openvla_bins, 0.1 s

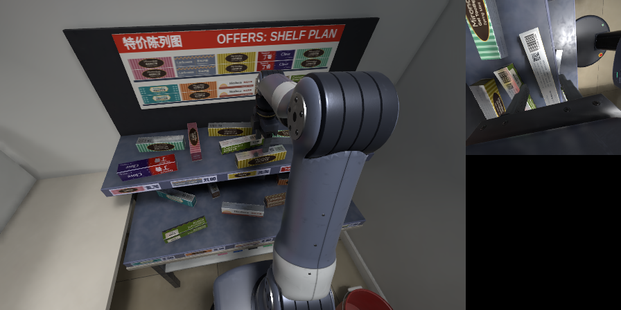R 106 -45 691, 0 70 72, 25 69 -68, 63. Base. Head -10 46. Camera 840, 0 -70 -72

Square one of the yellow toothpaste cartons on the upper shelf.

128 128 128 128 128 128 147 128 128 128 128 128
